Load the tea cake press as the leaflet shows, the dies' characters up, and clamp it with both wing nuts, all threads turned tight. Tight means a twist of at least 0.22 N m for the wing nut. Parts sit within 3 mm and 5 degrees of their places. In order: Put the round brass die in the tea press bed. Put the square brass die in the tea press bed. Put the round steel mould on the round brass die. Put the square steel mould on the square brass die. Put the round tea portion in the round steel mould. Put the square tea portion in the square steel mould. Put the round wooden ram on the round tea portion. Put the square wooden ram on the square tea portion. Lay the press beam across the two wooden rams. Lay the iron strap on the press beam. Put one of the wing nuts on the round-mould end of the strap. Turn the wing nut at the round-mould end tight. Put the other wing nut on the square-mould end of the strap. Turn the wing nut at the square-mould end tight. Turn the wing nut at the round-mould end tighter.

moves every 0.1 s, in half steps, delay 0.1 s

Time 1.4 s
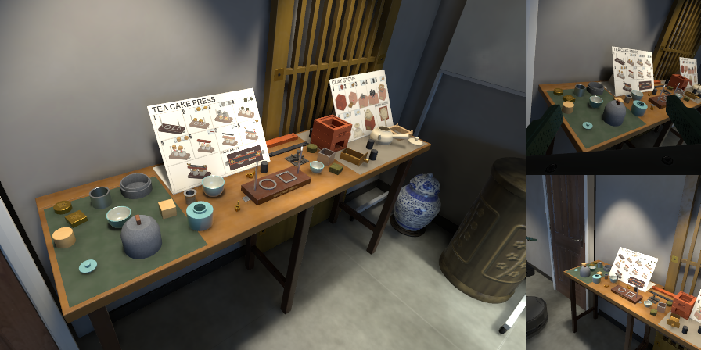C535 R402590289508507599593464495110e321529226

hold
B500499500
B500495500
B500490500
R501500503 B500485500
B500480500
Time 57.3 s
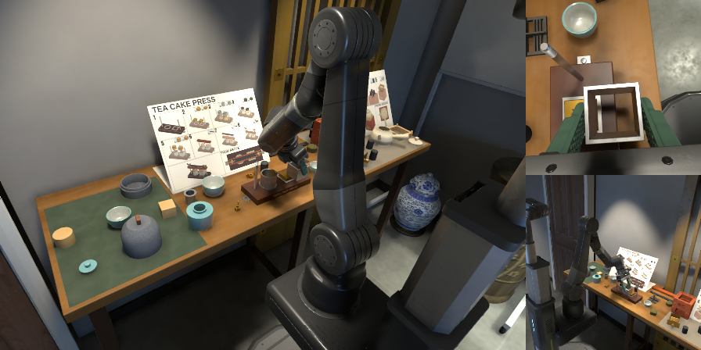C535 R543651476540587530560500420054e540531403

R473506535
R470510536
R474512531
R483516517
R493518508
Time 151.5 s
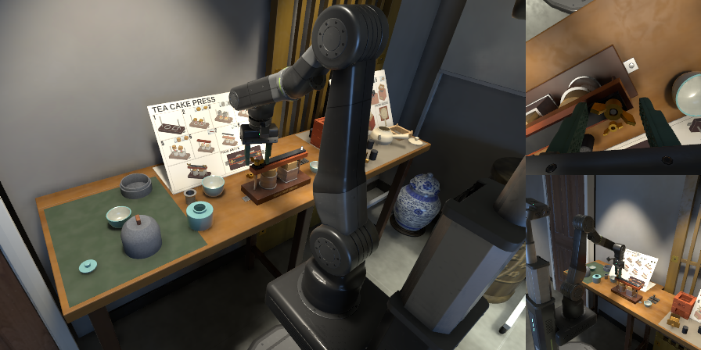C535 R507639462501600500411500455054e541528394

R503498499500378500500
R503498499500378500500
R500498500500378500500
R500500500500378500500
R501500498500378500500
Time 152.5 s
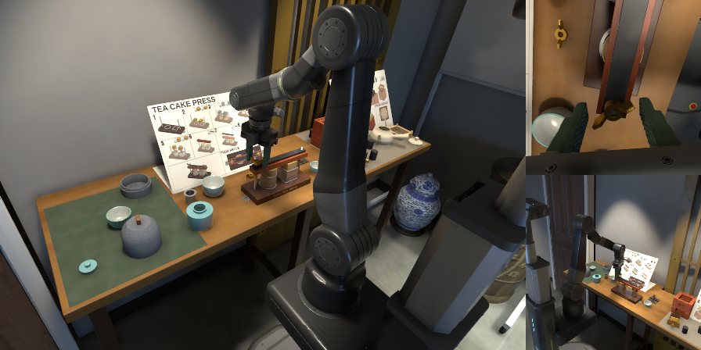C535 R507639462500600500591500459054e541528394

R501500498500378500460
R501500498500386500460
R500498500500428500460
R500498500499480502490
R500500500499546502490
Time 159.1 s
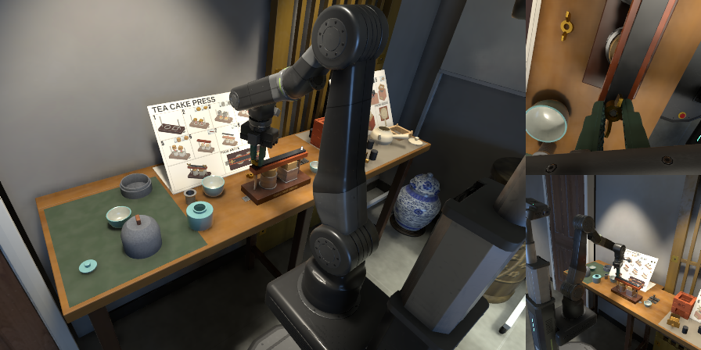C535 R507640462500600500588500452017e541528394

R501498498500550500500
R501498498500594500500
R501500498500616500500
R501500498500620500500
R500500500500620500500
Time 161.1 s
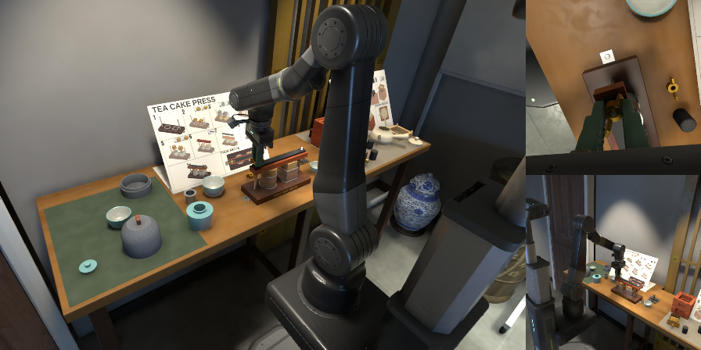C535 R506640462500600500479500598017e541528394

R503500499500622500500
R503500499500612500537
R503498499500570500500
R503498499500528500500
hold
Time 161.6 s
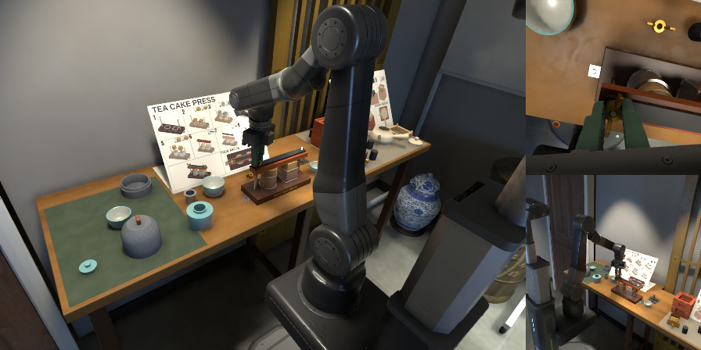C535 R507640462500600500562500579020e541528394

hold
hold
hold
hold
R501500498500454500500
R501500498500408500500
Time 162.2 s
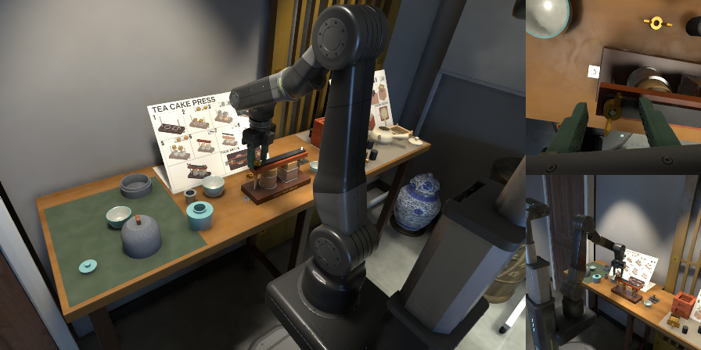C535 R507640462500600500560500580054e541528394

R500500500500390500500
R500500500500390500500
R501500498500388500500
R501498498500388500500
R501498498500390500500
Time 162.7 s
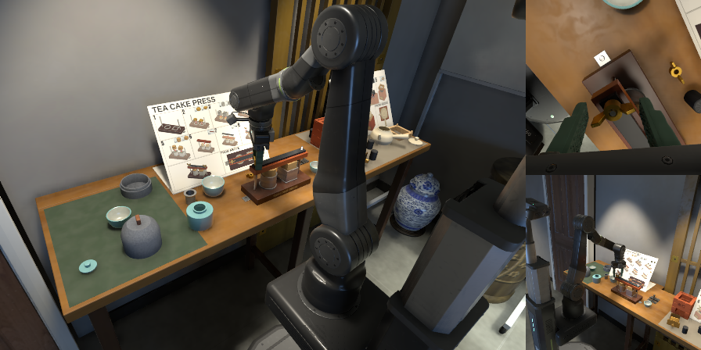C535 R507640462500600500464500593054e541528394

R500498500500390500500
R500500500500388500500
R501500498500388500500
R503500499500390500500
R503498499500390500460
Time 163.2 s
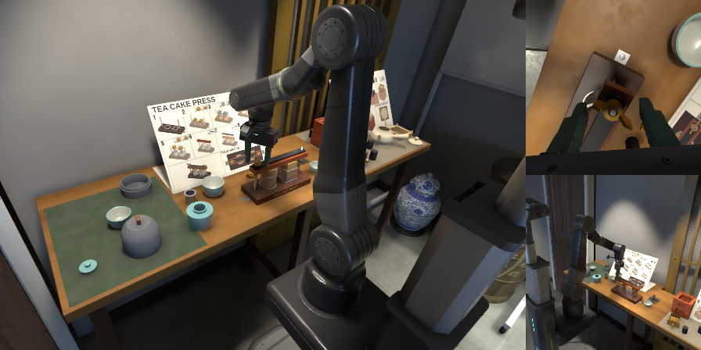C535 R507640462500600500402500518054e541528394

R500498500500388500460
R500500500500396500460
R501500498500434500500
R501500498500476500460
R501498498500496500469
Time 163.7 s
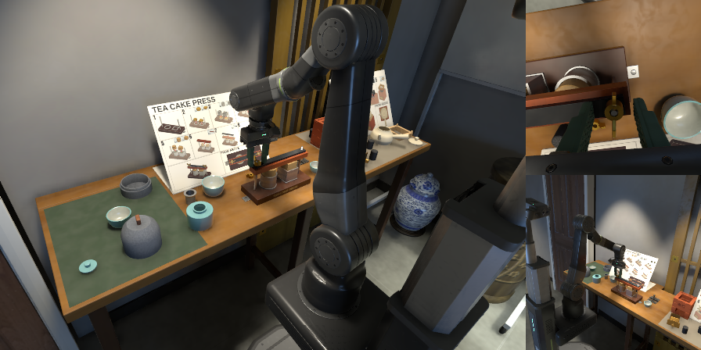C535 R507640462500600500419500442020e541528394

hold
hold
hold
hold
R500498500500508500500
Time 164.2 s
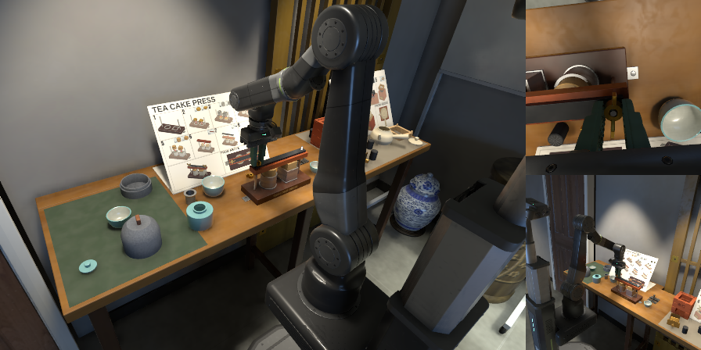C535 R507640462500600500419500441018e541528394

R500498500500546500500
R500500500500586500500
R502500501500608500500
R502498501500612500500
R502498501500610500500
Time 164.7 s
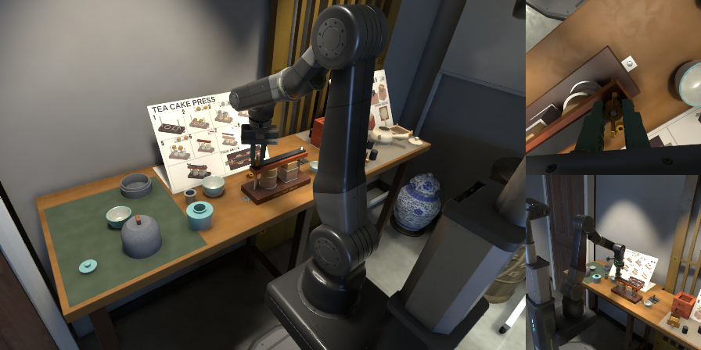C535 R507640462500600500401500511018e541528394

R500498500500610500500
R500500500500612500500
R501500498500612500500
R502500501500610500500
R502500501500610500500
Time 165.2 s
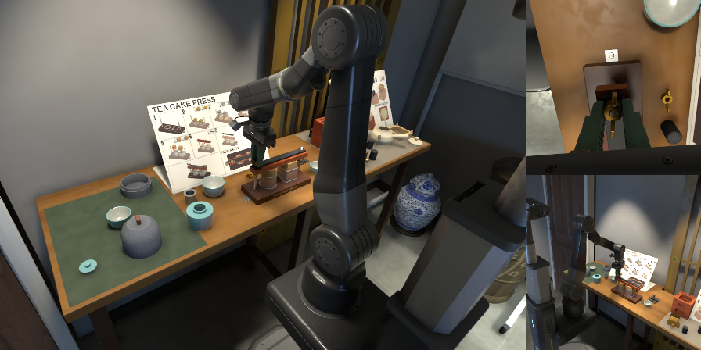C535 R507640462500600500457500590018e541528394

R502500501500612500500
R500500500500612500500
R500500500500610500500
R500500500500604500536
R502500501500566500500
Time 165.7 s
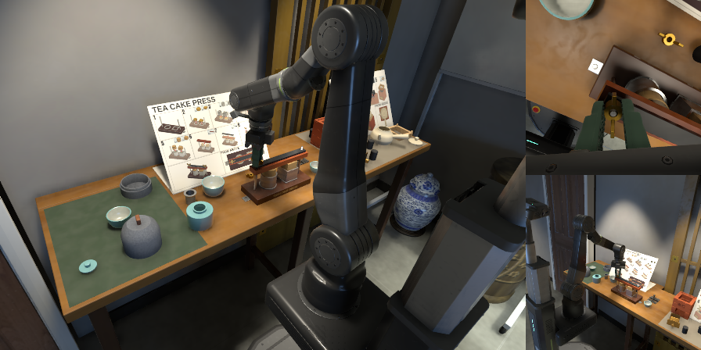C535 R507640462500600500553500585018e541528394

R502498501500524500500
hold
hold
R501500498
hold
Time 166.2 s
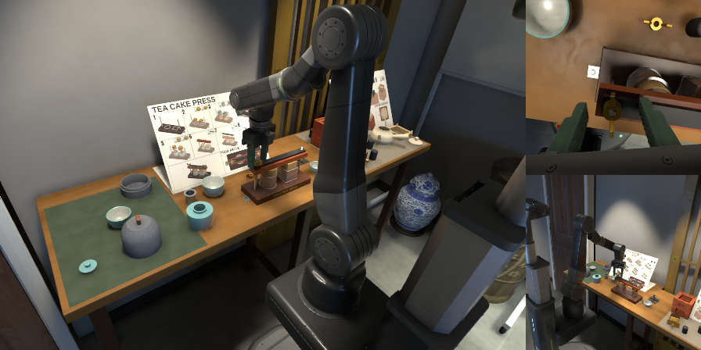C535 R507640462500600500562500579054e541528394

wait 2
R501492498
R501484498
R501474504500498500500
R500468511500492500500
R499464525500480500500
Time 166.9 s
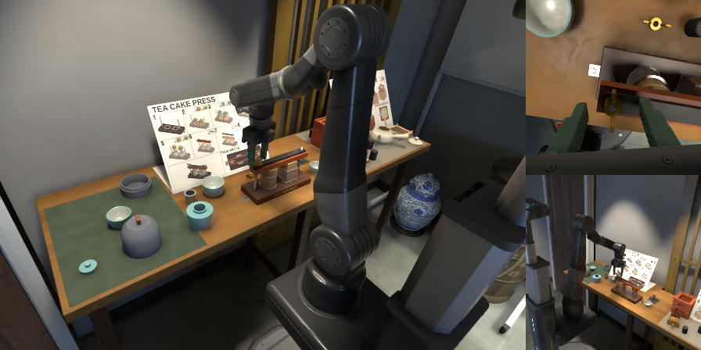C535 R507636463500600500560500580054e542528393

R498464540500468500479
R497474556500454500500
R494488564500444500500
R493506561500438500500
R492526550500436500500
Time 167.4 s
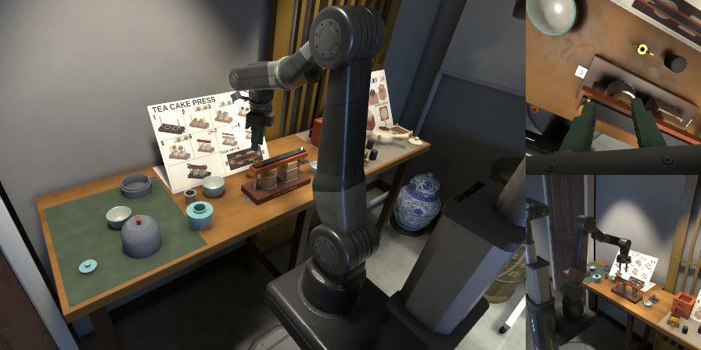C535 R506630476500600500526500597033e538531402

R492550540500434500500
R491568531500434500500
R492580527500434500500
R494582523502436501500
R497574520502444501500
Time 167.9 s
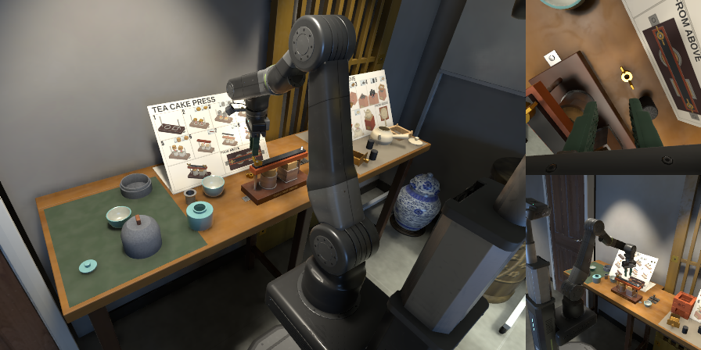C535 R503646486500600499466501594033e530537416

R498558518502454501500
R498540512500468500500
R498524506500482500500
R499510502500492500500
hold
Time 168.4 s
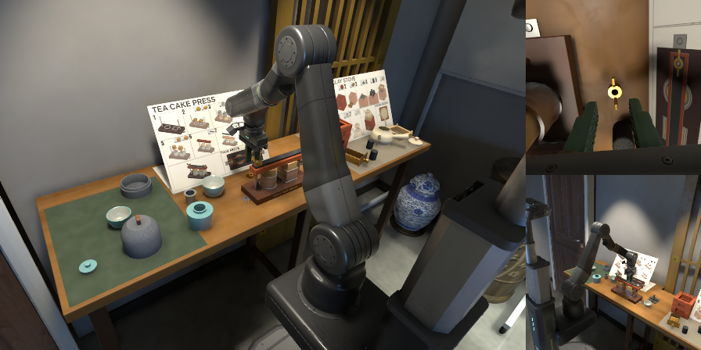C535 R502659490500600500438501579033e526542422

hold
hold
R503508499501500503500
R503520499
R502534501
R500544500
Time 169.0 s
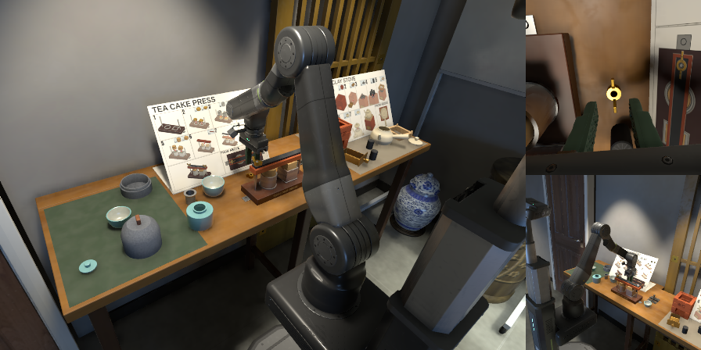C535 R503662490499600500438500578033e526543424

R500544500
R501538498
R501526498
R501518498
hold
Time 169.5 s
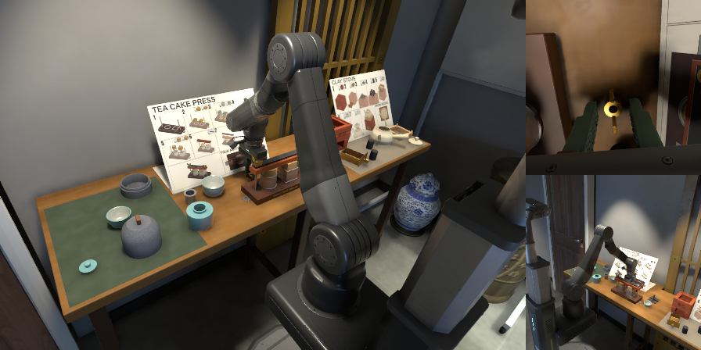C535 R503672490499600500438500578033e523547429

hold
R501498498
hold
R501498498500500500467
hold
hold
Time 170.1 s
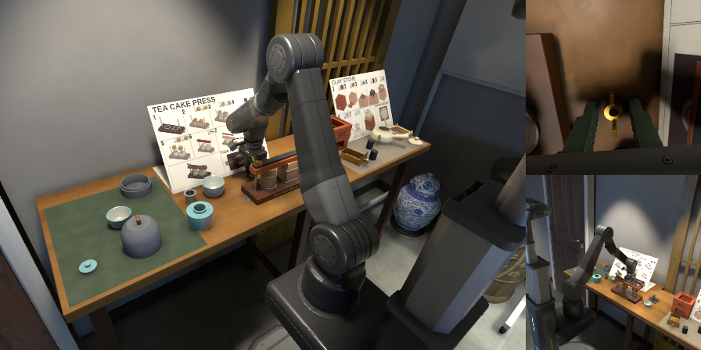C535 R503672490499600500438500578020e523547429

hold
hold
R501492498
R501480498500498500500
R503466499500490500500
R507458498500478500500
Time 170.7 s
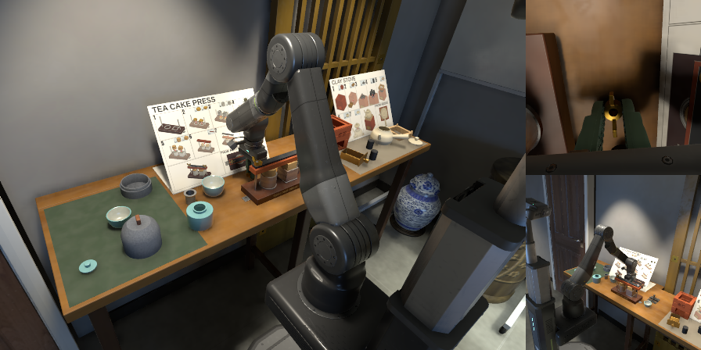C535 R503670490499600500437500578018e524545427

R513452498500460500500
R516450497500442500500
R520452499500426500500
R524458498500416500500
R527460497500410500500
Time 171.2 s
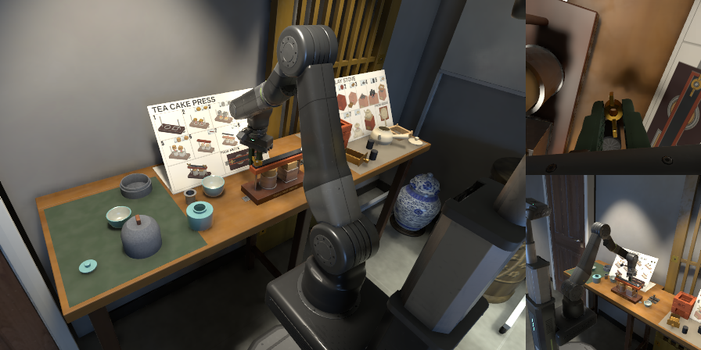C535 R507658490499600500408500538018e530540421

R524460498500406500500
R524462498500406500500
R524462498500408500500
R527462497500408500500
R525460496501406498500
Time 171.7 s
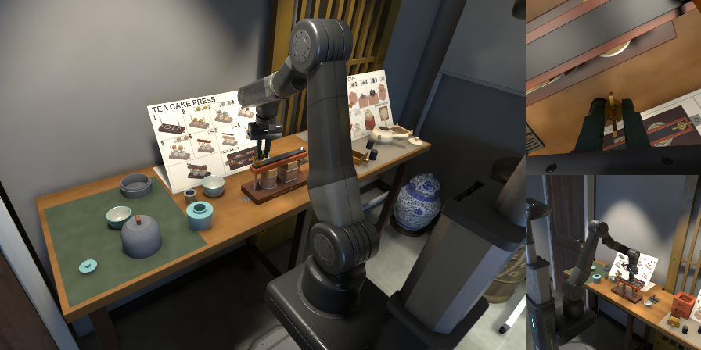C535 R513648490499600499410499456018e535536416

R525460496500406500500
R527460497500408500500
R527464497500408500500
R527466495500406500500
R532470493500406500500
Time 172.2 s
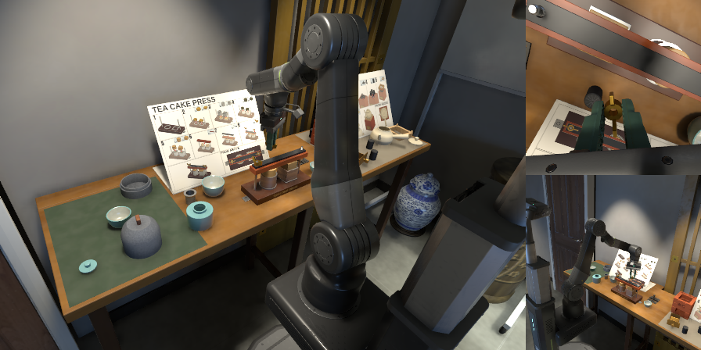C535 R520638489500600499475499403018e540533411

R539476493502408501500
R545482488500408500500
R550488486500408500500
R552492487500406500500
R552494485500406500500
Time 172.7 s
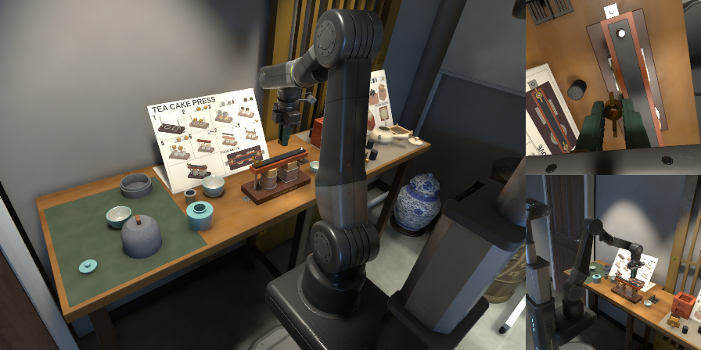C535 R531633487500600500557500418018e545531406

R552494485501408498500
R552492487503410499500
R545494488500420500500
R536494489500434500500
R524498492500454500500
